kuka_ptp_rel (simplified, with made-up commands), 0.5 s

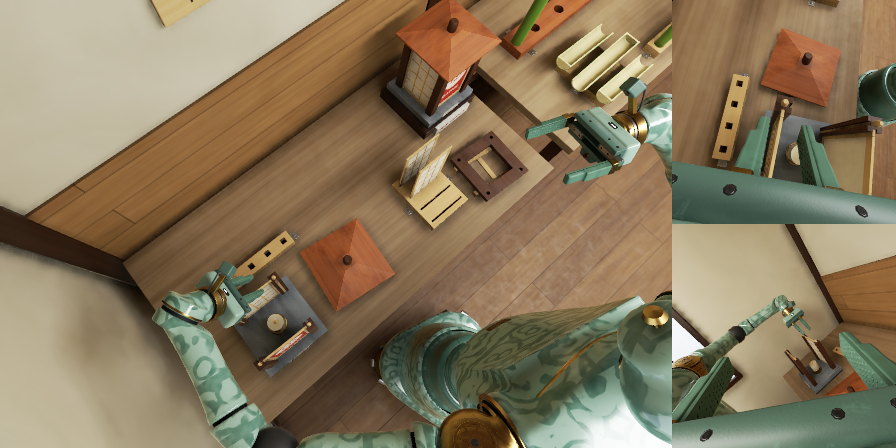R joints 46 52 -18 123 -75 61 -26, 393 -125 567, 15 99 -7, 92 -17 -36, 110. L joints 66 71 -62 67 -96 102 -117, 467 471 297, 12 -56 -82, -98 -22 0, 30. Torso joints 446. Base. Camera 267 365 1215, 26 -13 -96, -44 -90 1

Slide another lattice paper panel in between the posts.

R: PTP_REL {A1 -0.06, A2 0.03, A3 0.06, A4 -0.02, A5 0.06, A6 0.02, A7 -0.07}
L: PTP_REL {A1 0.15, A2 0.15, A3 0.37, A4 1.93, A5 -0.07, A6 -0.45, A7 2.07}
